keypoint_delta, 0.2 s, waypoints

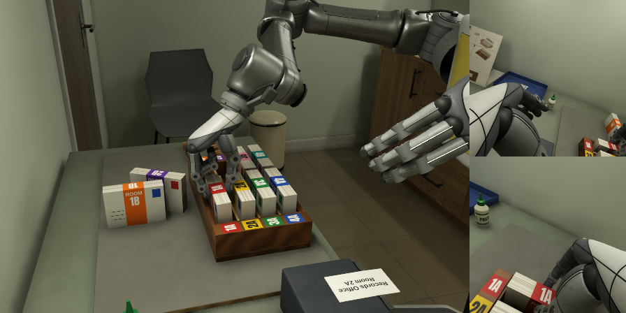R -35 382 688, 14 97 -21, -97 9 -23, 14, tips 15 29 134, 16 69 136, 7 49 68, -11 47 60. L 205 194 479, -46 67 58, 72 -10 68, 104, tips 9 10 133, 25 -112 135, 6 -113 135, -11 -113 131. Base. Camera 484, 0 42 91, 100 0 0

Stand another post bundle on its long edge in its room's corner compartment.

R498489500504500501495501499t500499500i500500500m500500501r500499500 L500500500t500500500i500500500m500500500 B500500500
